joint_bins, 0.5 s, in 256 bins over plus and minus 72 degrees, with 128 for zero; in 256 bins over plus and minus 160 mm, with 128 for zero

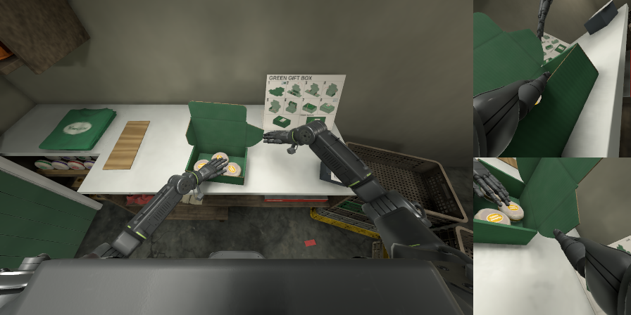R joints 34 38 -39 92 54 -62 -7, 555 -179 966, -1 0 -100, 78 62 -1, 24, tips 47 87 62, 22 119 83, 4 128 86, -15 122 82, -33 103 72. L joints 4 26 -30 93 52 -30 -30, 480 96 854, 25 -25 -94, -70 62 -35, 24, tips 47 -87 62, 22 -118 85, 4 -129 86, -15 -121 82, -33 -103 71. Torso joints 862. Base. Head 0 55. Camera 124 0 1521, 57 0 -82, 0 -100 0

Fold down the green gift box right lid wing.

119 117 121 151 98 117 159 75 128 128 128 128 127 129 128 128 128 128 128 128 128 128 128 128 128 128 127 129 128 128 87 129 128 128 128 128 128 128 128 128 128 128 128 128 128 128 128 128 128 128 128 128
